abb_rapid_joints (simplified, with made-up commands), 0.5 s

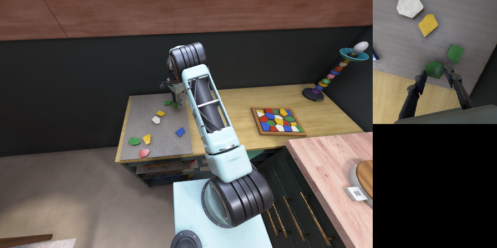R joints -16 61 -8 65 8 54 65, 652 129 881, 0 0 -100, 85 53 0, 52. Torso joints 415. Base. Head -6 54. Camera -8 128 1541, 58 -6 -81, -10 -100 0
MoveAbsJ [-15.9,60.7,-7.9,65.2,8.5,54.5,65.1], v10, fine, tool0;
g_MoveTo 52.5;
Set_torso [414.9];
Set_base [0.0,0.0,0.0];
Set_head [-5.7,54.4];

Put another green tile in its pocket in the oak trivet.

MoveAbsJ [-5.1,52.1,-3.1,79.0,3.5,49.0,37.8], v300, fine, tool0;
g_MoveTo 44.4;
Set_base [0.0,0.1,0.0];
Set_head [-5.8,54.2];
